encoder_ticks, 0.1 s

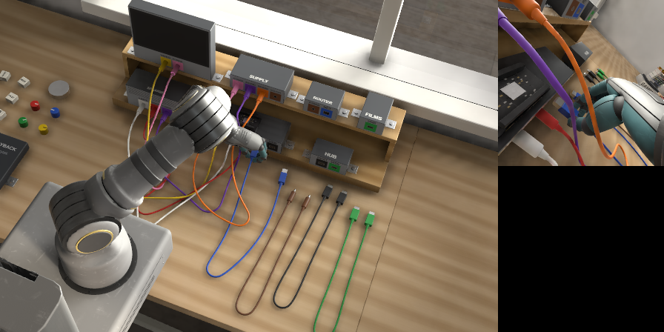R joints 42 56 43 109 -100 68 151, 478 -149 830, 12 -7 -99, 5 -100 8, 8, tips 13 29 104, 20 51 105, 6 47 105. Torso joints 581. Base. Camera -397 -458 2160, 53 19 -83, 39 -92 4
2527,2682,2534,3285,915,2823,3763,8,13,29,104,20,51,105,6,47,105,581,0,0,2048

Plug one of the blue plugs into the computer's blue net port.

2506,2697,2529,3253,932,2847,3758,0,14,44,98,19,44,103,5,39,101,581,0,0,2048
